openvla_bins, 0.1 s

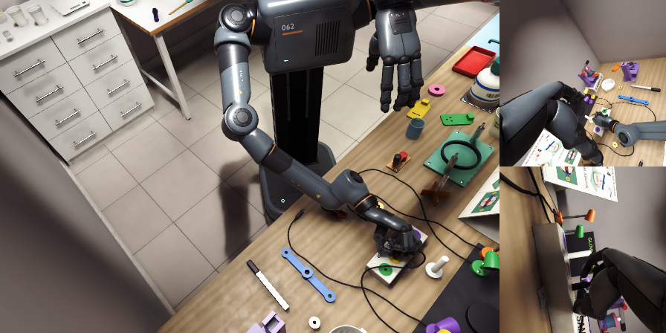R 381 232 845, 10 99 -3, 79 -10 -60, 11, tips 18 27 107, 26 65 109, 6 44 75, -13 40 68. L 257 -161 645, 12 59 80, -11 -79 60, 96, tips 17 13 122, 29 -106 123, 6 -107 125, -18 -107 121. Base. Camera 911, -12 -59 -80

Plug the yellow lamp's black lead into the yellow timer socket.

128 127 128 128 128 128 29 128 128 128 128 128 128 128 128 128 128 128 128 128 128 128 128 128 128 255 128 128 128 128 128 128 128 128 128 128 128 128 128 128 128
